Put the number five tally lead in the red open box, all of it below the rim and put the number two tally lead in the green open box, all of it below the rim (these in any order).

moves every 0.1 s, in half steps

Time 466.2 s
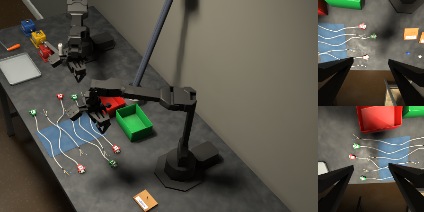C544 R433818613500600502557502418066 L466812534502600500556499417066

R500480500494500499494 L500488500501500504500
R494492499494494499500
R487508495494486499485
R473540490494470499500
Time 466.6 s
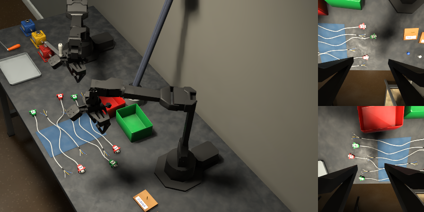C544 R433820612500600502561502421047 L466812534502600500556499417066

R460572484494454499480
R446602479494442499500
R436620479494434499487
R435632477497436500500
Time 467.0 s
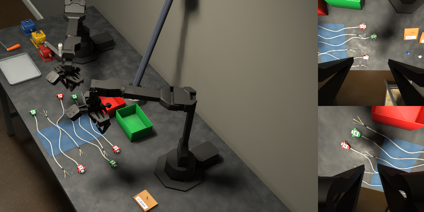C544 R426838609500600501584500446024 L466812534502600500556499417066

R438634478497440500500
R451616479497452500500
R464590484497466500500
R477554489496480501500
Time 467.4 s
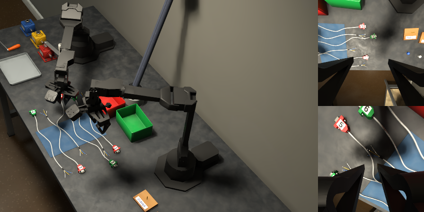C544 R418857606500600501596500470024 L466812534502600500556499417066

R488524494
hold
R495496496
hold
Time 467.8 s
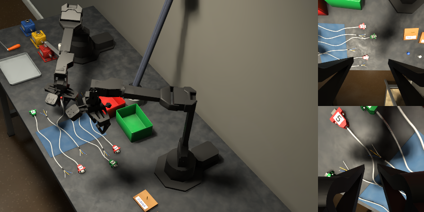C544 R418860606500600501596500473024 L466812534502600500556499417066

R495500493
R496510488
R496526481
R498540472
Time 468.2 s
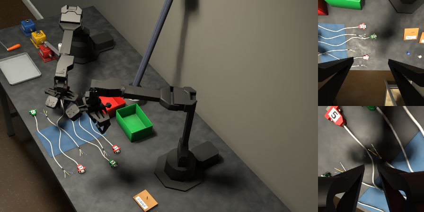C544 R418864605500600502596500473024 L466812534502600500556499417066

R498540470
R499536474
R498526480
R498520484496500501476
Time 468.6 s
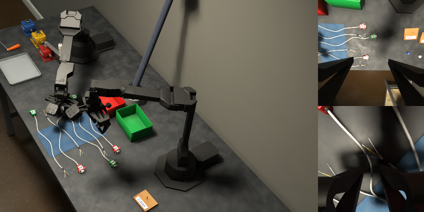C544 R418872603500600502596500473024 L466812534502600500556499417066

R499512488496500501500
R496510491
hold
hold
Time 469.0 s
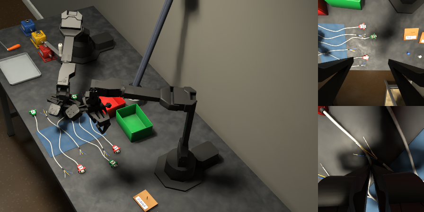C544 R420872602501600500597499474003 L466812534502600500556499417066

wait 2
R478476496498498501500
R479438495497492500500
R479382495497486500500
R485324489492482499500
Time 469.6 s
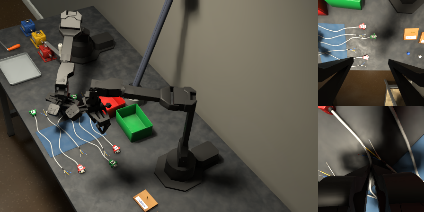C544 R418870604501600504598500478003 L466812534502600500556499417066

R495282482486478498500
R498268480483476497500
R496268481479476498500
R493276483472476498500
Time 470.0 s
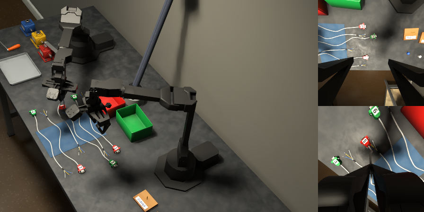C544 R418842601502600502600498491003 L466812534502600500556499417066

R494294487462480498500
R496318491456484497500
R500344497456486500500
R505362504461488501500
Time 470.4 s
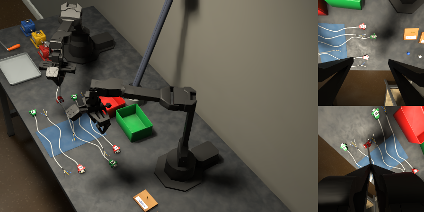C544 R418818599505599487600496502003 L466812534502600500556499417066

R516372516466486500500
R531376530472480498500
R553368551476472497500
R575362575480464497500
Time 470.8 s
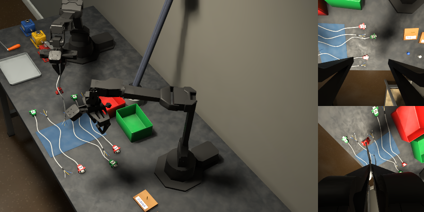C544 R420804602507597476599496512003 L466812534502600500556499417066

R598362600486456498500
R612364620490450497500
R617380630495448503500
R616400633500450507500
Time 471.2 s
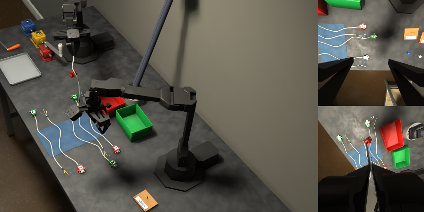C544 R436788618514596477593495536003 L466812534502600500556499417066

R607422627504456509500
R592440616507462510500
R570454595506472505500
R549464573506480501500
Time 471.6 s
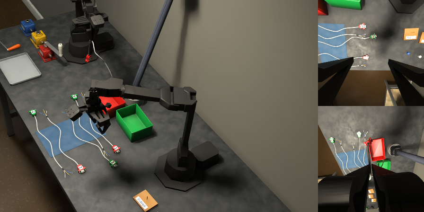C544 R452781635513598487583496555003 L466812534502600500556499417066

R529470551502488499500
R514472534
R506474523
R503474518493498497500
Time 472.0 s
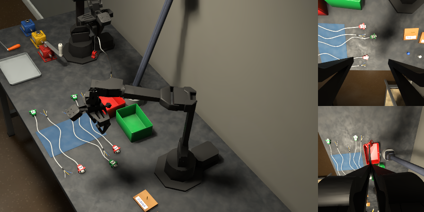C544 R456780640513599492580495559003 L466812534502600500556499417066

hold
hold
hold
hold
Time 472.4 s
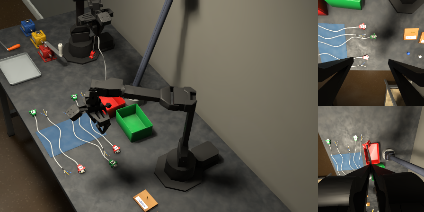C544 R456780640513599492580495559003 L466812534502600500556499417066

hold
hold
hold
hold
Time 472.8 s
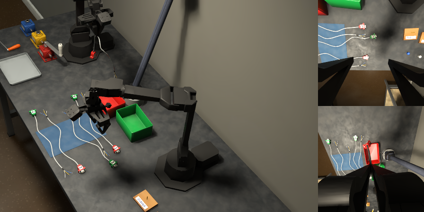C544 R456780640513599492580495559003 L466812534502600500556499417066

hold
hold
hold
hold
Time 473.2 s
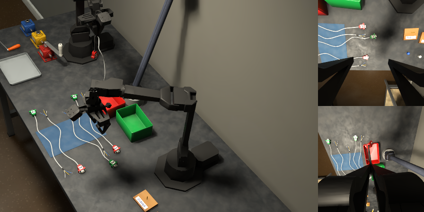C544 R456780640513599492580495559003 L466812534502600500556499417066

hold
R501478512
hold
hold
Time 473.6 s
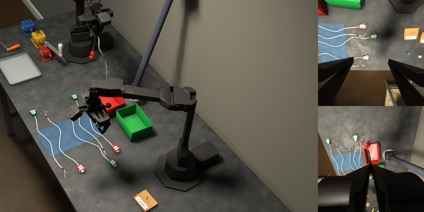C544 R456780640513599492580495559003 L466812534502600500556499417066

hold
hold
hold
hold
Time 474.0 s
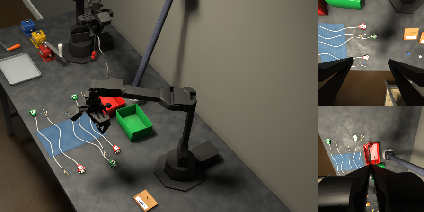C544 R456780640513599492580495559003 L466812534502600500556499417066

hold
hold
hold
hold
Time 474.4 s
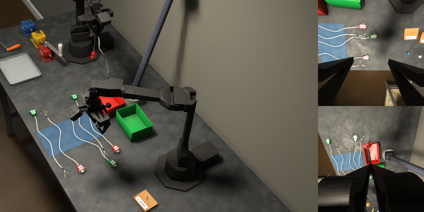C544 R456780640513599492580495559003 L466812534502600500556499417066

hold
hold
hold
hold
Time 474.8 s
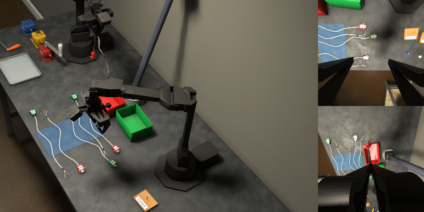C544 R456780640513599492580495559003 L466812534502600500556499417066

R501478512
R501482512
R496504508
R488530504
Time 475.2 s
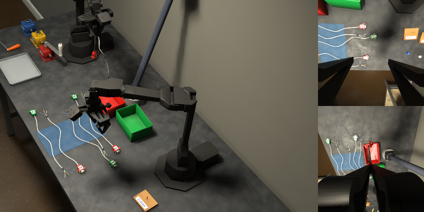C544 R456781640513599491580495559003 L466812534502600500556499417066

R475554506
R456568511
R442572519
R437574525
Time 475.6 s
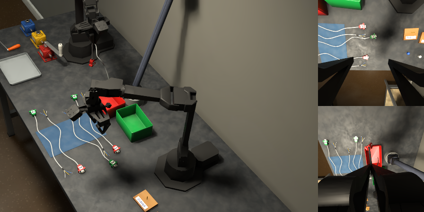C544 R451793641513599492580495560003 L466812534502600500556499417066

R441574524
R454570518
R489552495496502501500
R526534472497502502500
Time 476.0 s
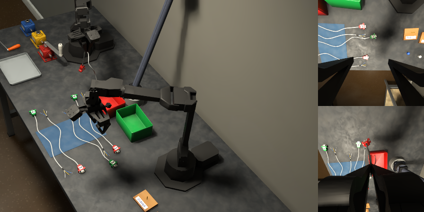C544 R444806643513599491580495559003 L466812534502600500556499417066

R561520452498500504500
R582518439501498502500
R590520434503500498500
R590530436506504491500
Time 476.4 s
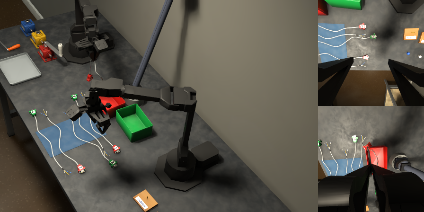C544 R454812635511599494581495559003 L466812534502600500556499417066

R589540442507506483500
R591544445509508474500
R588546445511508470500
R585548447512510469500
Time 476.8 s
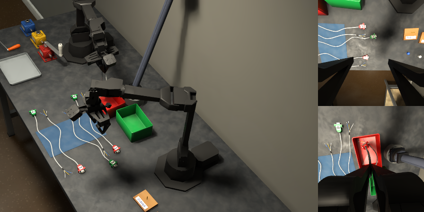C544 R467821627521598501582482555003 L466812534502600500556499417066

R579554449515514472500
R567560453514520478500
R538564463509522491500
R505566479501520504500
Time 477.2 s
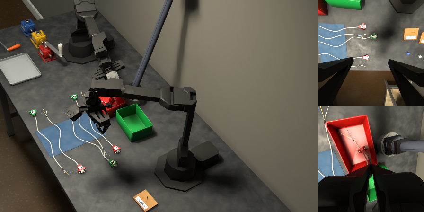C544 R477834620532595508584468544003 L466812534502600500556499417066

R472566498498518518500
R450574516498516526500
R445576529500512527500
R448572537496508522500
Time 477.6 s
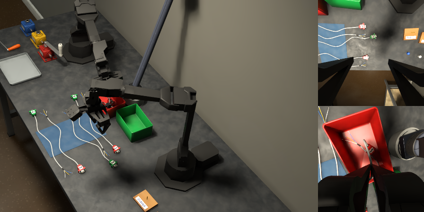C544 R471849621521598508591478535003 L466812534502600500556499417066

R458568542493502515500
R467570543491496509500
R474566540492492503500
R481556533493490500500
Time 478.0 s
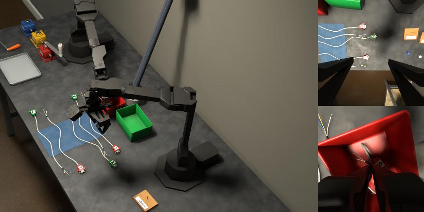C544 R464864628513599508592485535003 L466812534502600500556499417066

R487530519492492499500
R493506507
hold
hold
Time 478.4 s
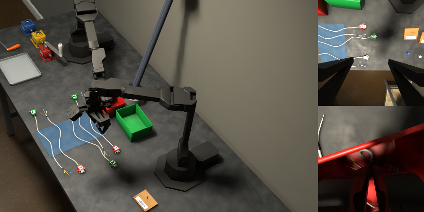C544 R463870631513599507591485538003 L466812534502600500556499417066

hold
R498480494494500499512
hold
hold
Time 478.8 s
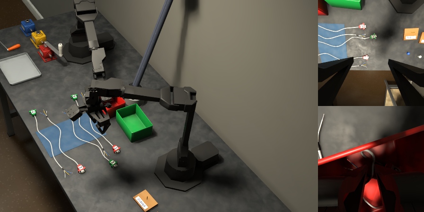C544 R463870631513599507591486538014 L466812534502600500556499417066

hold
hold
hold
R500462493 L497502510501510504496
R501440492 L495522521501522504485
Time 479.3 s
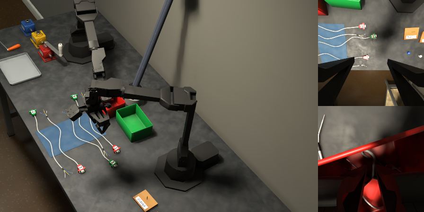C544 R463870632512599508591486539015 L466812534502600500554499416058

R504402488 L493556542501540504500
R507366483 L489586564500558503486
R506340484 L487608578500570503500
R500328490492504499511 L484622585500576503487
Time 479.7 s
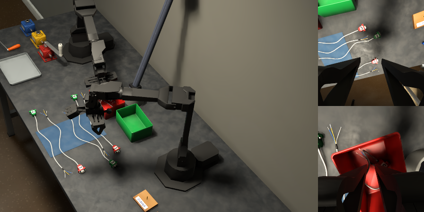C544 R463855631512599509591486538015 L464826543501600500525500403036

R474334508491514501500 L484628585501580502500
R443348530489526505520 L483630583501580502493
R409370552488538511500 L487630578501574502500
R385392566489546513514 L489622571501566502500
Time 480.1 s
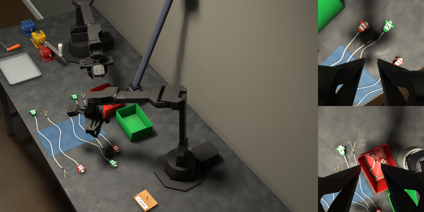C544 R454834636509599505596490525042 L462848556501600500482500402024

R379414575492548516500 L493600556501550502500
R388428574493546515506 L494572541501536502500
R411440561494536512500 L497540524
R435454546494526509500
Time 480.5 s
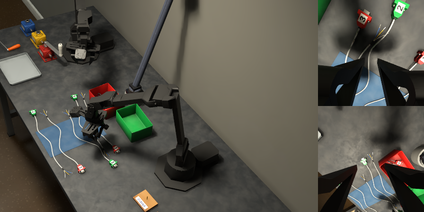C544 R438825647502600502600498502053 L461860562501600500463500407024

R461468528493516505500
R479478515
R490484507496504501500
hold
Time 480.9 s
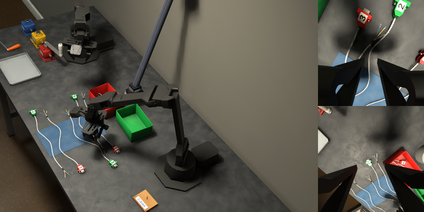C544 R434823649500600502600500498053 L461860562501600500463500407024

L497500507
L489512513
L479528519
L473544524
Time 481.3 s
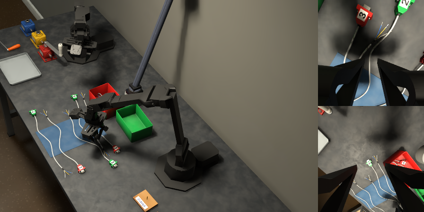C544 R434823649500600502600500498053 L460864563503600499462500407024

L469550525502502506500
L472546520
L478538513502502506476
L484520509
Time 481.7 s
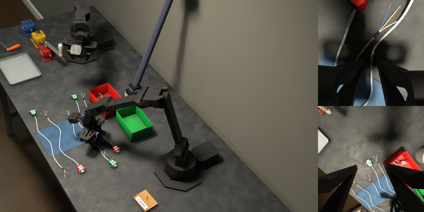C544 R434823649500600502600500498053 L458873565502600500462500408020

L489506508
hold
hold
hold
hold
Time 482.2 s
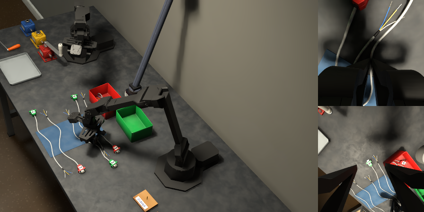C544 R434823650500600502600500498053 L458873565501600500462500408003

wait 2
L489474505500504503500
L489436508500506503500
L487382509501512502500
L482330513503516505500
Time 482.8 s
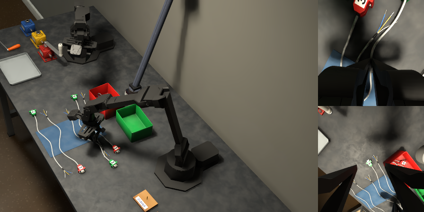C544 R434823650500600502600500498053 L458866565505600498459501409003

L480298514506518508500
L482288515507518510500
L484288516507520510500
L484292516506518508500
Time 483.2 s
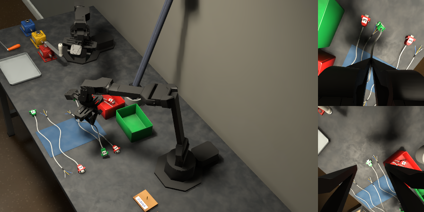C544 R434823650500600502600500498053 L455837566504600500450502413003

L486312512506516508500
L491334511505514507500
L497366507505512507500
L505392507505512504500
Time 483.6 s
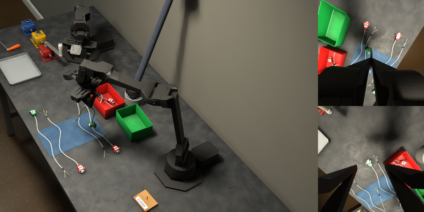C544 R434823650500600502600500498053 L454814567503600501444503417003

L520408511504512502500
L538410512502516503500
L569400518503520505500
L599384523507528507500
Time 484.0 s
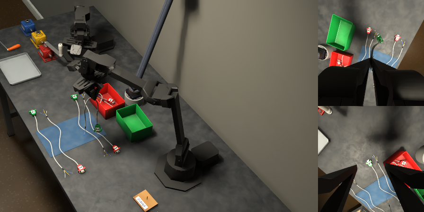C544 R434823650500600502600500498053 L460804569506600501438505422003

L632368524509532509500
L655372522509536509500
L670390519507536507500
L678410516508534504500
